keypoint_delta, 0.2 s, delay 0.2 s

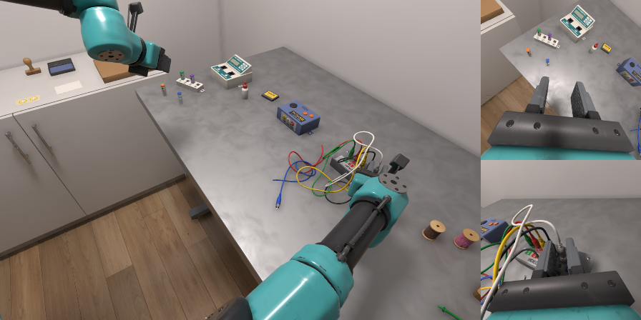R 340 506 454, 47 17 87, 88 0 -48, 20. L -222 336 693, 25 64 72, 95 0 -33, 40. Camera 567, 0 72 70, 100 0 0

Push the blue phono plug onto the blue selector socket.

R509469461479528500481530506 L500500500
